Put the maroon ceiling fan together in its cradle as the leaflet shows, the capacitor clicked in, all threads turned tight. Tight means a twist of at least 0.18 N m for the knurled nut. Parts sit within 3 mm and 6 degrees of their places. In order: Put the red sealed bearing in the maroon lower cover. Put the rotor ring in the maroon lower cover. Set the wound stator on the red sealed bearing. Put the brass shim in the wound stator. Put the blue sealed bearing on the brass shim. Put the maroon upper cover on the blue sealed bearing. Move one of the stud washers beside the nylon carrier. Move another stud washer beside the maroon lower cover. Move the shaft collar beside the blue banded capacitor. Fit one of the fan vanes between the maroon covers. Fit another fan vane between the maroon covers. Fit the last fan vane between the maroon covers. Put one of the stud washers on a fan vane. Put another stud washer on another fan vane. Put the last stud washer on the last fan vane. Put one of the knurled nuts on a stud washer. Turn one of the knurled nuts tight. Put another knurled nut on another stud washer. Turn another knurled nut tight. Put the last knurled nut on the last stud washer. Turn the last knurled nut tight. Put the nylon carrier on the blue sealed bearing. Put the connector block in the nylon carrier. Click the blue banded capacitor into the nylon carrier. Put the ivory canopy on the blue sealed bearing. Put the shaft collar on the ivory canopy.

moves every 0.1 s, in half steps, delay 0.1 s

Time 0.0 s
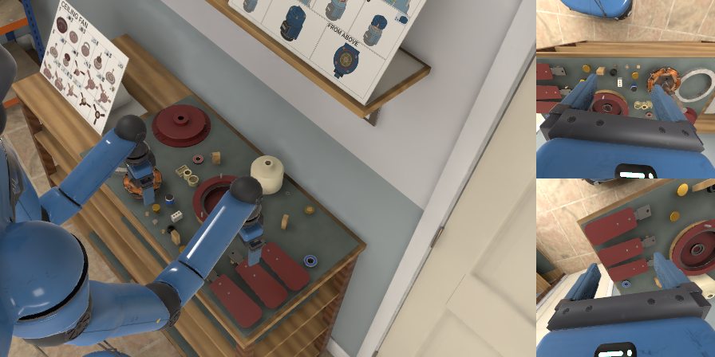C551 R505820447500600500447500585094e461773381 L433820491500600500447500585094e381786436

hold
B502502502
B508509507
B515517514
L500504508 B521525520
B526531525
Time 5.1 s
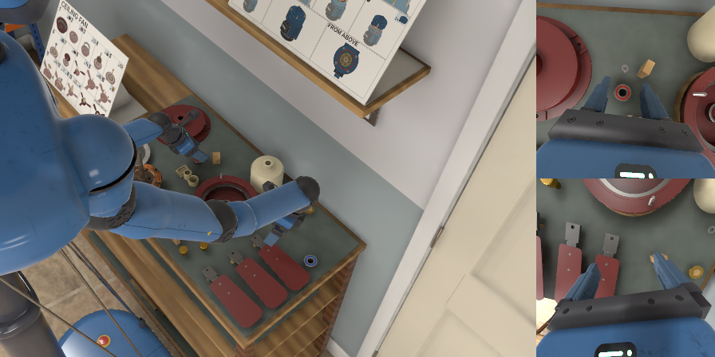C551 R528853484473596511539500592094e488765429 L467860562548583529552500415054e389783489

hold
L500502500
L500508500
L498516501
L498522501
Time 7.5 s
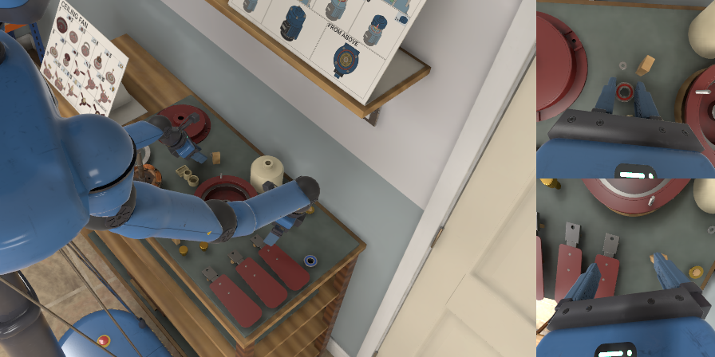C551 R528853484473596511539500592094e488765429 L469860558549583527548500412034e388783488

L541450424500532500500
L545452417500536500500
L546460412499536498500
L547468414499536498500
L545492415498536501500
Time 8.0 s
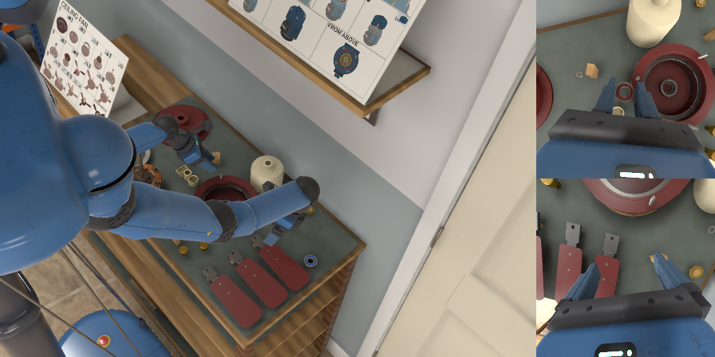C551 R528853484473596511539500592094e488765429 L481848536555583511518501402034e386785482

L543518417498534501500
L543538417498534499500
L541548422499532498500
L529542442500524500500
L515532465500516500500
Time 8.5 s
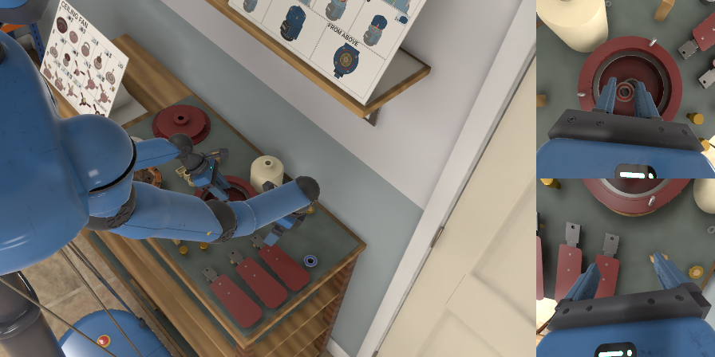C551 R528853484473596511539500592094e488765429 L491858515555583494489500401034e392783482

L508516485
L501506496
hold
hold
hold
L500506500
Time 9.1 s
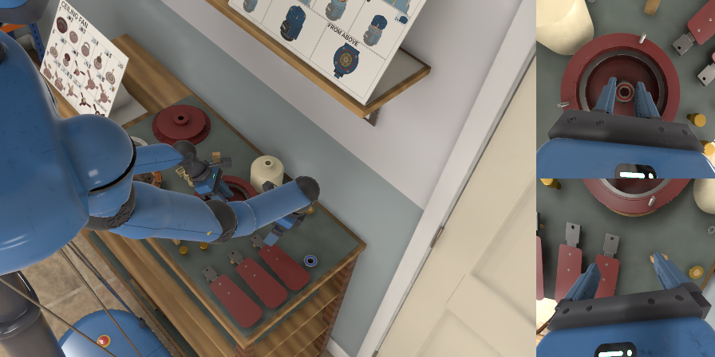C551 R527853484473596511539500592094e488765429 L492860513555583492486500401034e394783483

L501510502
L501510502
L500506500
L498506501
L500506500
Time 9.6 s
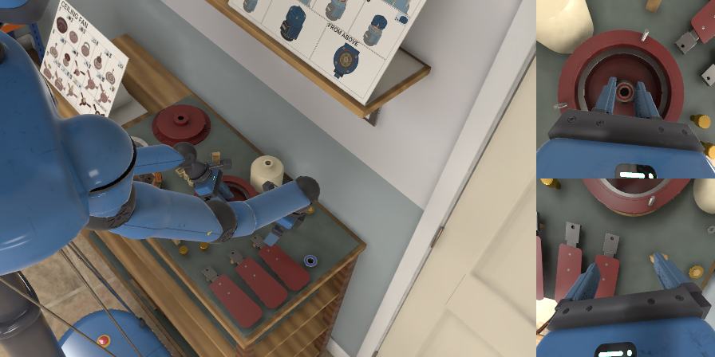C551 R528853484473596511539500592094e488765429 L492862513555583492486500401034e395783483

L500504500
L500504500
hold
hold
L498500501
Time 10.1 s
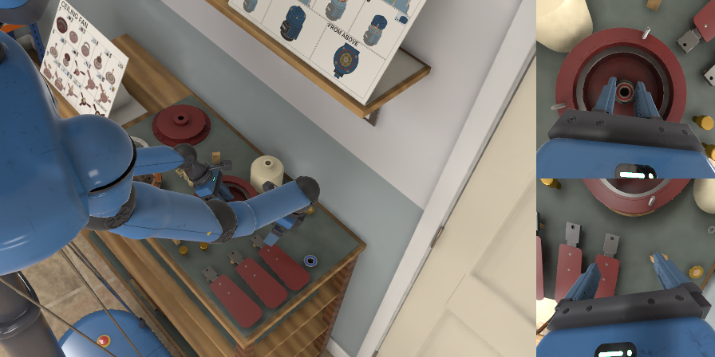C551 R528853484473596511539500592094e488765429 L492863513555583492485500401034e395782484

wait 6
L498500501500500500513
hold
hold
hold
hold
hold
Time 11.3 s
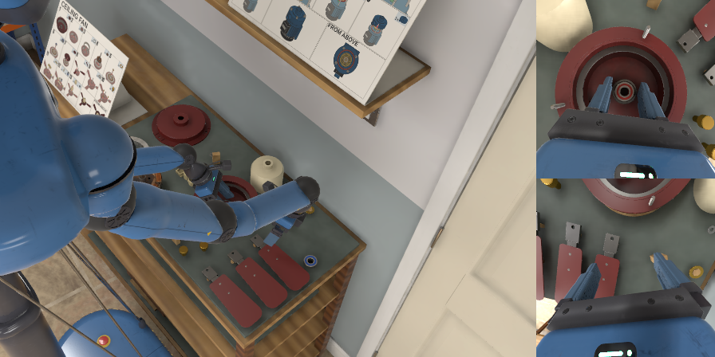C551 R528853484473596511539500592094e488765429 L492863513556583492486500401047e395782484

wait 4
L500498500
hold
hold
L499500498
hold
L498496501
L490482507
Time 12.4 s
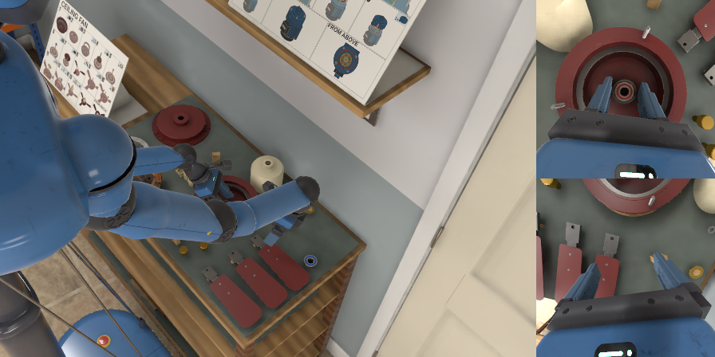C551 R528853484473596511539500592094e488765429 L492863513555583492486500401047e395782484

L480466516501500502488
L470450540502500506500
L460444563501500510500
L449454579502500514500
L441470585502500516500
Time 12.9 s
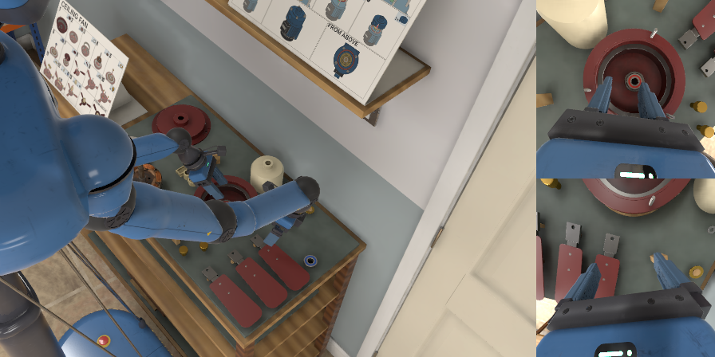C551 R527853484473596511539500592094e488765429 L484852524551586493485500401042e390783484

L433482585503500518500
L425490581503500520500
L414492572503500520500
L406490564502500522500
L398490549502500522500
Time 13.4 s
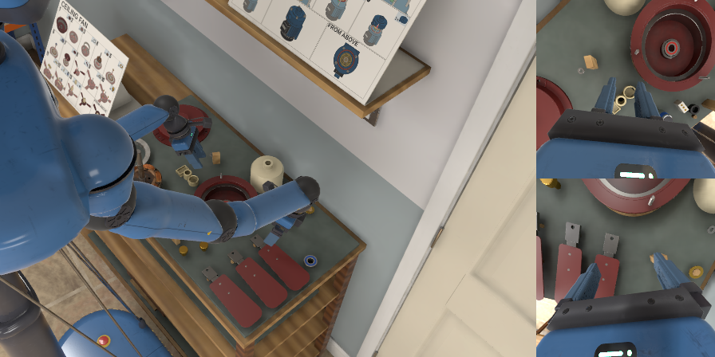C551 R528853484473596511539500592094e488765429 L463848545536593495485500401035e389783490

L392490538504500522500
L386492524504500522500
L386492509504500522500
L386492494504500522500
L388496486502500520500
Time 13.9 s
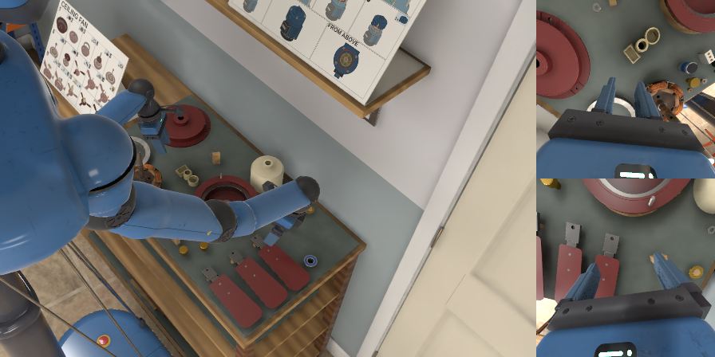C551 R527853484473596511539500592094e488765429 L434845552517599498485500401035e380785485

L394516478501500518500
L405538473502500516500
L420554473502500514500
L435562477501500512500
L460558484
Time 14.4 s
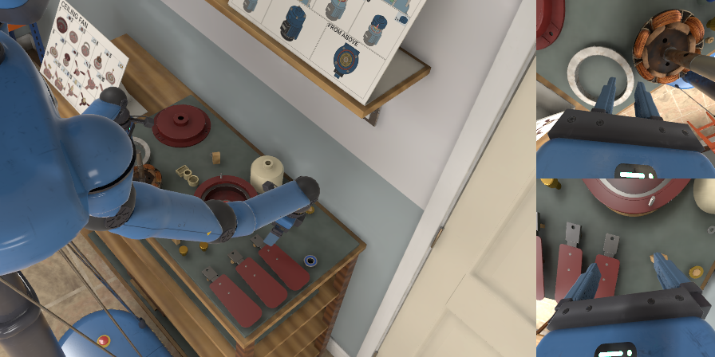C551 R527853484473596511539500592094e488765429 L408854546503600499486500401035e373786473

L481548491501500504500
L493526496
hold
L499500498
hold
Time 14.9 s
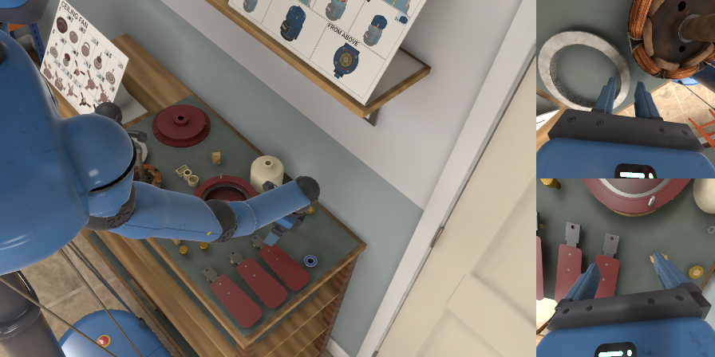C551 R528853484473596511539500592094e488765429 L404862544500600500486500401035e373786473

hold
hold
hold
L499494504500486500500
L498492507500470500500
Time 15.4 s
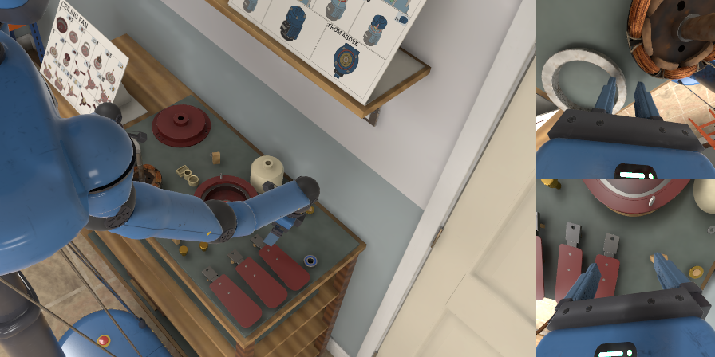C551 R528853484473596511539500592094e488765429 L404862544500600500487500401035e373786473

L496494509500452500500
L497498511500440500500
L496504509500446500500
L498506507500462500500
L499504504500480500500
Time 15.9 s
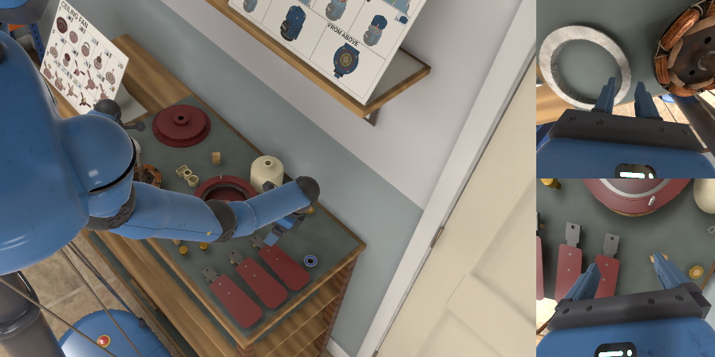C551 R528853484473596511539500592094e488765429 L403862547500600500532500405035e373786475

hold
hold
hold
L505504496
L511510495
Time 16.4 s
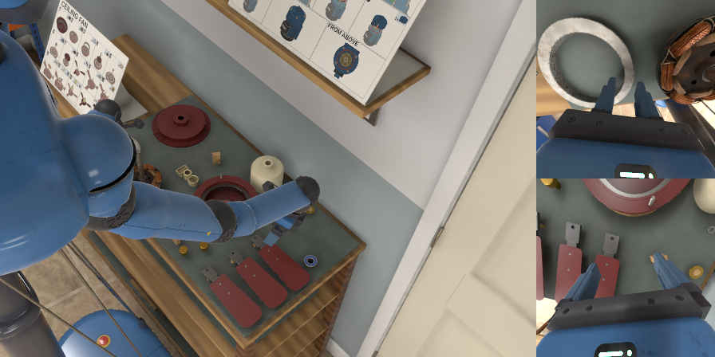C551 R527853484473596511539500592094e488765429 L403862547500600500537500407035e373786475

L508518498
L502522499
L500524500
L500520500
L500514500
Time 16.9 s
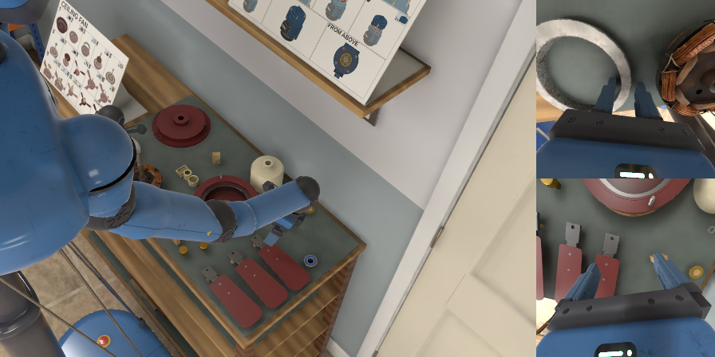C551 R528853484473596511539500592094e488765429 L404868546500600500537500407035e374786476

L500508500
hold
L500500500
L499500498500500500465
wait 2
L500500500
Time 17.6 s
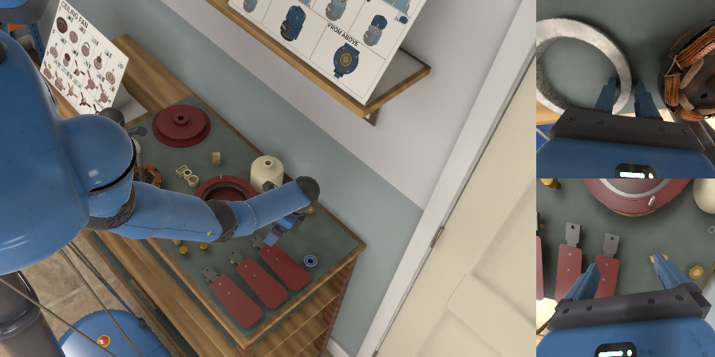C551 R528853484473596511539500592094e488765429 L404869546500600500537500407021e374786477

hold
hold
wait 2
L502486499
L504466499500502500500
L512436505502510499500
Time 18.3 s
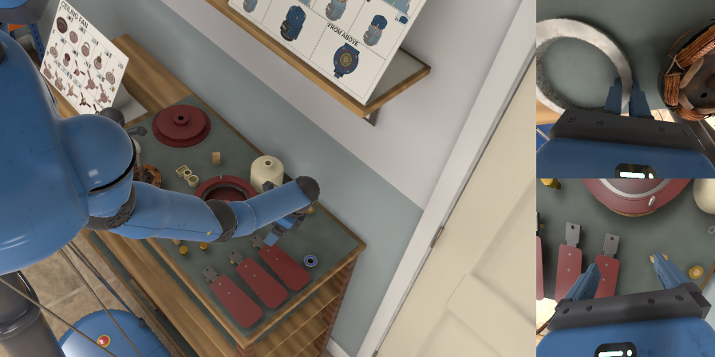C551 R528853485473596511539500592094e488766429 L405867546501600498536498407018e374786476

L520412505504516501500
L528400503504520501500
L532404502502524501500
L540430501502530501500
L552456502502538499500
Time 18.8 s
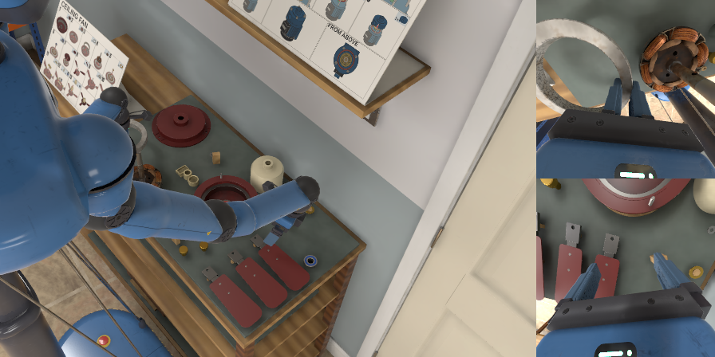C551 R527853484473596511539500592094e488765429 L411846546500600498519498402018e375786477

L570476499502550499500
L585486493504562499500
L589492485504568499500
L590494479504570499500
L588498471504572499500
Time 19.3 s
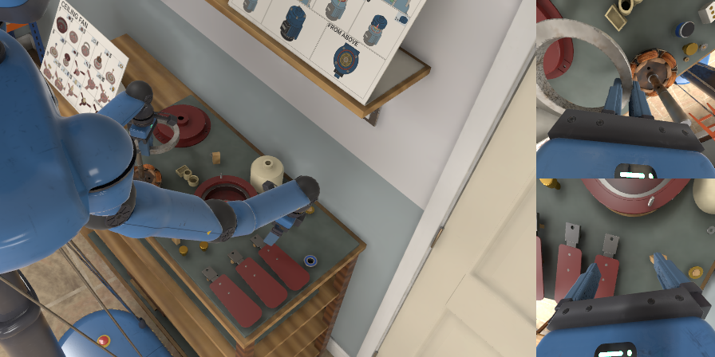C551 R528853485473596511539500592094e488766429 L432843544499600497464496407018e383785484

L586500466503572497500
L582504460501570498500
L579506457501570498500
L577506449503572495500
L576506444503572495500
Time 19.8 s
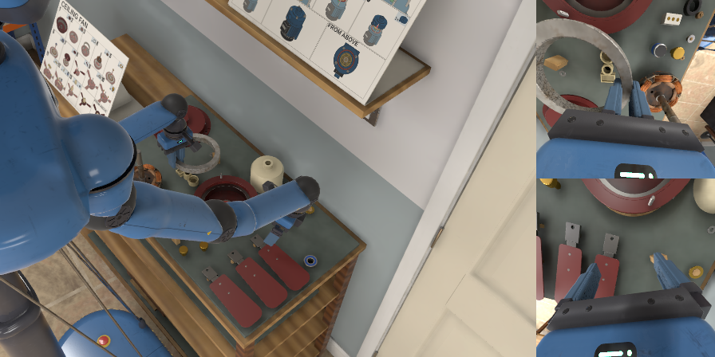C551 R528853484473596511539500592094e488766429 L455845533496600497413495452018e394782487

L571508436501570498500
L567508436501564496500
L549512447501550496500
L533516464501536496500
L519520478501520496500
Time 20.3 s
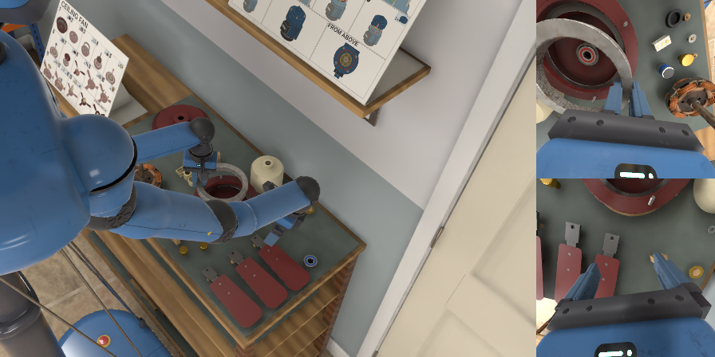C551 R528853484473596511539500592094e488765429 L471850518494600500400494508018e403780485

L508520492500508494500
L501512498
hold
hold
hold
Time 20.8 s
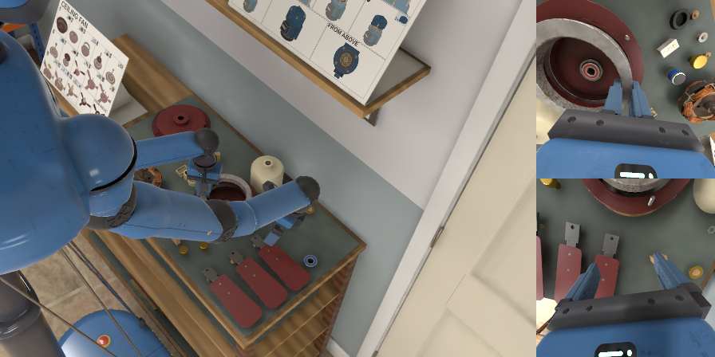C551 R528853484473596511539500592094e488765429 L473854516495600500401495515018e404780485

L499498498501500498500
L502502499
L502504499
L502504499501500496500
L499508498
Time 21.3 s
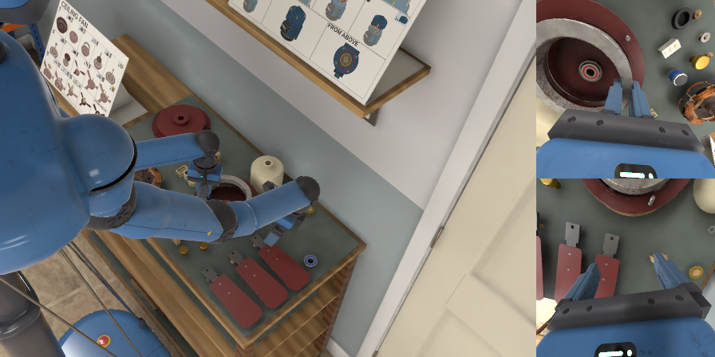C551 R528853484473596511539500592094e488765429 L473856516495600502401495515018e404779485

L499508498
L501508498
L504504499
L504500499
hold
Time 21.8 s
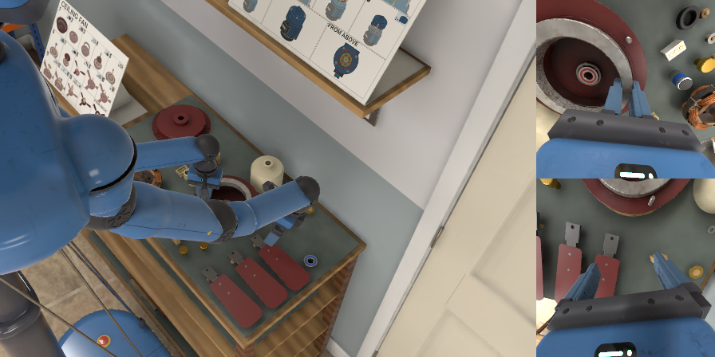C551 R528853484473596511539500592094e488765429 L473859516495600502401495514018e405779485

hold
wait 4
L504492499
hold
hold
hold
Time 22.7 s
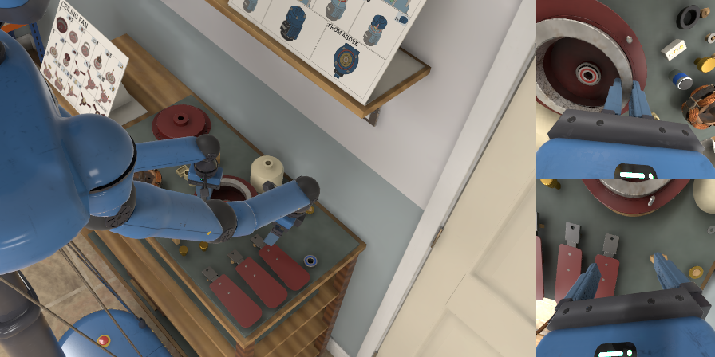C551 R528853484473596511539500592094e488765429 L473859516494600502401494515018e405779485

L503498497499500498511
hold
hold
hold
hold
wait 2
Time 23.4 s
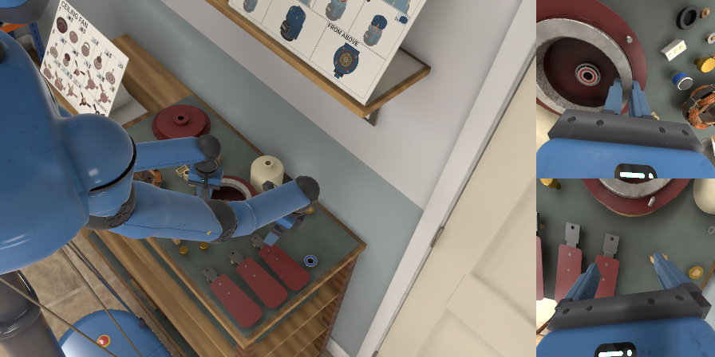C551 R527853484473596511539500592094e488765429 L474859516495600502401494515029e406778485

hold
hold
hold
hold
L498500501
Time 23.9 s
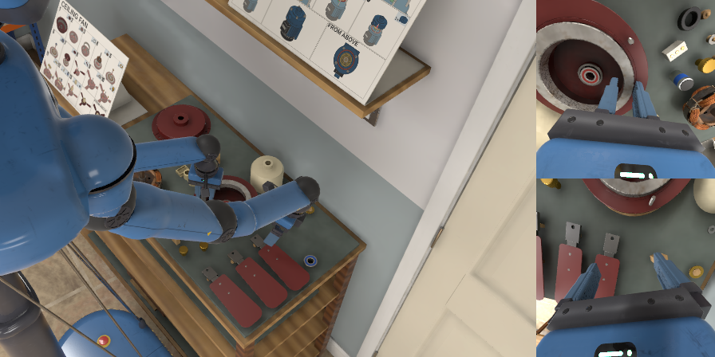C551 R528853484473596511539500592094e488765429 L474859515495600502401495515029e406779485

hold
hold
hold
L498500501
hold
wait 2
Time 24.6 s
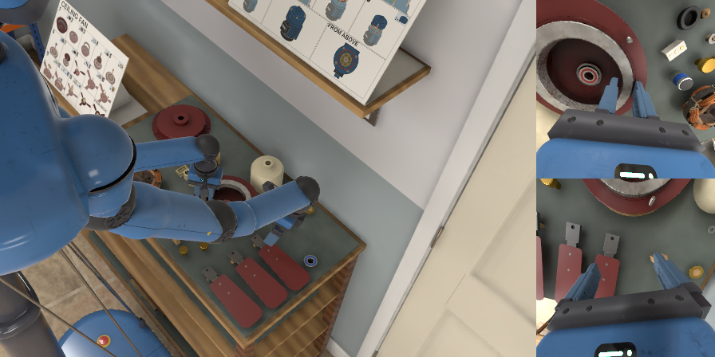C551 R528853484473596511539500592094e488765429 L474859516495600502401495515029e405779485

L497484497
L491468490500500500540
L474464474500500500540
L451470460500500500540
L432474449499498498533
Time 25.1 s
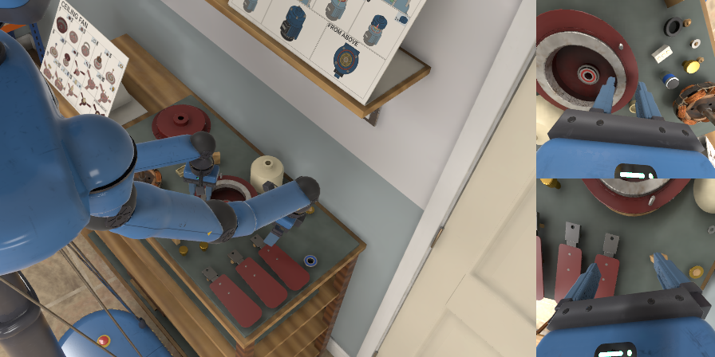C551 R528853484473596511539500592094e488765429 L468852511496600502401495515053e397782481

L416476447
L407476456498498499500
L401476472
L403478502499498498500
L407478530499498498500
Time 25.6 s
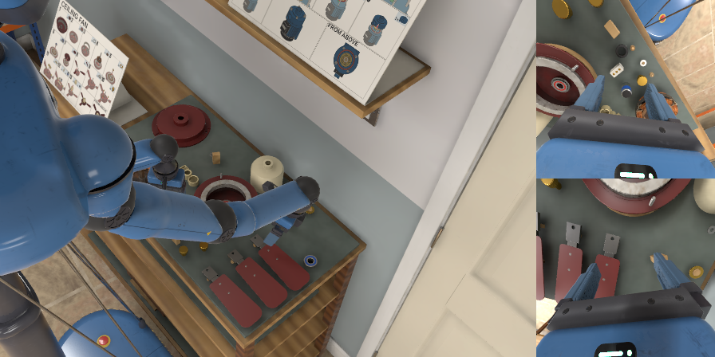C551 R527853484473596511539500592094e488765429 L443845502498600501401498513071e371786471

L421476558498498499500
L434476577
L448476589500498500500
L461478592
L473482574500500500500
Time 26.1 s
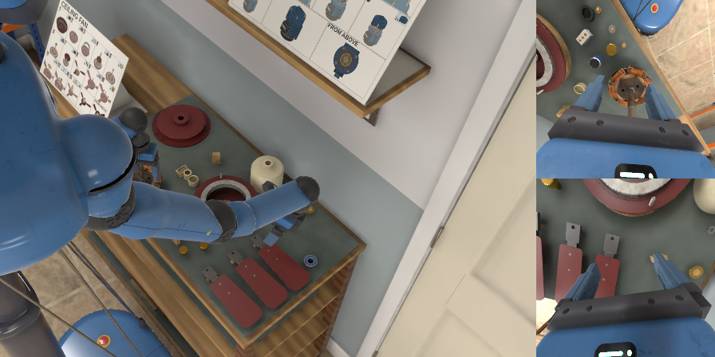C551 R527853484473596511539500592094e488765429 L427839523500600499401500511071e369786468

L484488552
L491494527
hold
hold
hold
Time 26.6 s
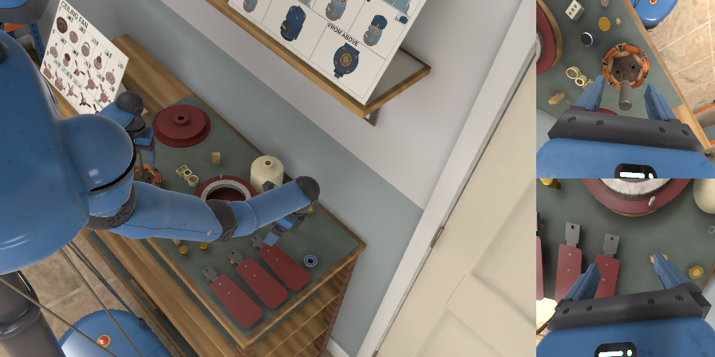C551 R527853484473596511539500592094e488765429 L424837530500600499401500512071e371786471

L500508500502502499500
L501516502502504499500
L500520500
L500520500
L499516498
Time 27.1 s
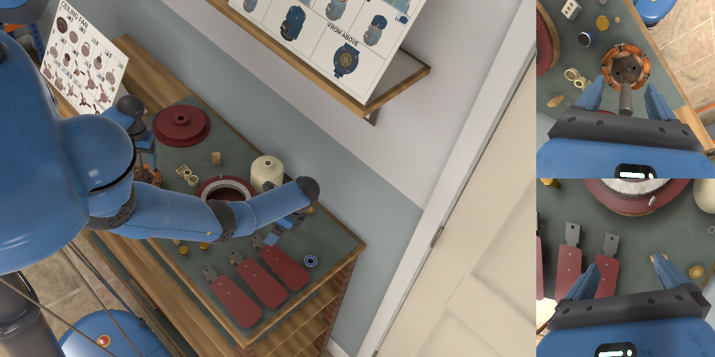C551 R528853484473596511539500592094e488765429 L425841530500600500401500513071e371786470

L500510500
hold
hold
L500498500500500500460
L500500500500500500460
L500500500500500500460
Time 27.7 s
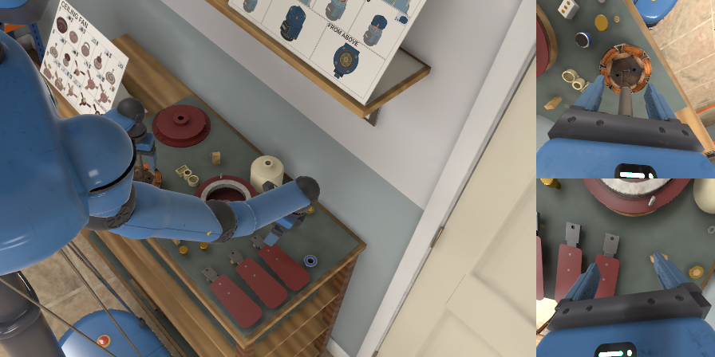C551 R528853484473596511539500592094e488765429 L425843530500600500401500513068e371786470

L499500498500500500460
L499498498500500500460
L500498500500500500462
hold
hold
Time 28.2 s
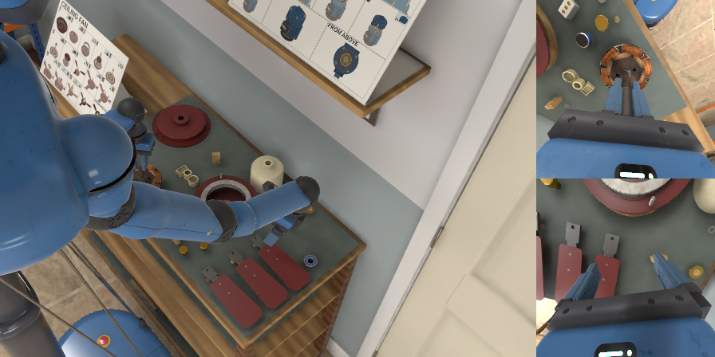C551 R527853484473596511539500592094e488765429 L425842530500600500401500513017e371786470

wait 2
L500494500
L500488500
L500476500
L500464500
L500460500
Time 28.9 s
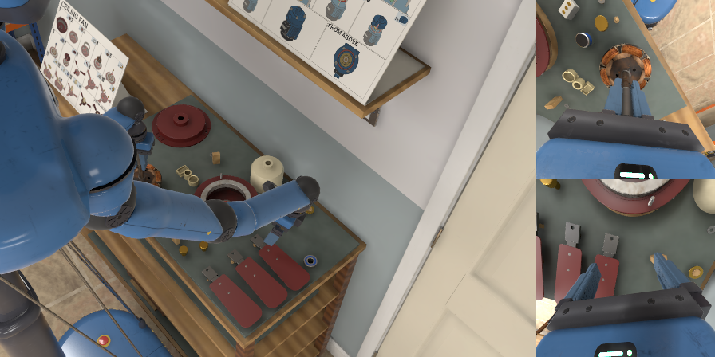C551 R528853485473596511539500592094e488766429 L425840530500600500401500513017e371786470

L499458498
L501468498
hold
L500494500
hold
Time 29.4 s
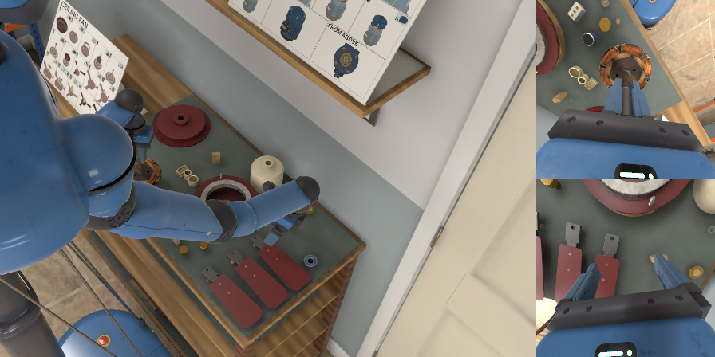C551 R528853484473596511539500592094e488766429 L425835530500600500401500513017e371786471

L501492498
L515488494
L533484491
L560480485
L581478479
